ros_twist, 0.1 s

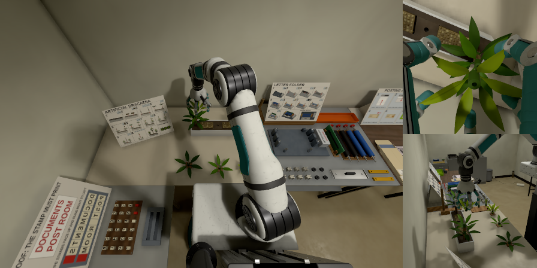R 691 202 320, 0 -3 -100, 53 85 -3, 99, tips 0 -65 147, 55 -18 146, 31 43 147, -32 44 147, -55 -18 146. Base. Head 0 57. Camera 14 189 1048, 54 0 -84, 0 -100 0

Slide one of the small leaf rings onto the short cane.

twist: {linear: {x: 0.046, y: 0.045, z: -0.052}, angular: {x: -0.06, y: -0.08, z: 0.08}}
gripper: {position: 0.101}
thumb: {thumb_x: 0.000, thumb_y: 0.000, thumb_z: 0.000}
index: {index_x: 0.000, index_y: 0.000, index_z: 0.000}
middle: {middle_x: 0.000, middle_y: 0.000, middle_z: 0.000}
ring: {ring_x: 0.000, ring_y: 0.000, ring_z: 0.000}
little: {little_x: 0.000, little_y: 0.000, little_z: 0.000}
cmd_vel: {linear: {x: 0.000, y: 0.000}, angular: {z: 0.00}}
head: {pan: 0.00, tilt: 0.00}
